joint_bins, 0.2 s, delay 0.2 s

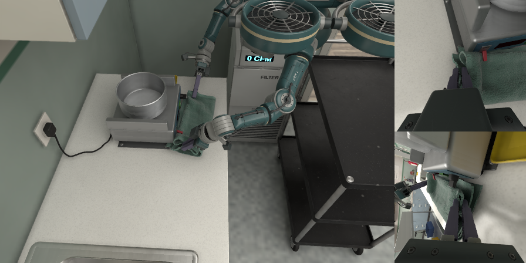R joints 90 -12 -137 60 -123 -16 128, 399 207 942, 18 85 -50, 14 -53 -84, 6. L joints 33 63 -9 56 84 -73 -36, 416 480 952, 55 -21 -81, -17 -98 14, 6. Torso joints 583. Camera 338 1072 1796, 4 -62 -79, -100 -5 0

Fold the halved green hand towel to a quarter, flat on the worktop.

128 128 128 128 128 128 128 22 126 126 128 125 128 130 125 17 128
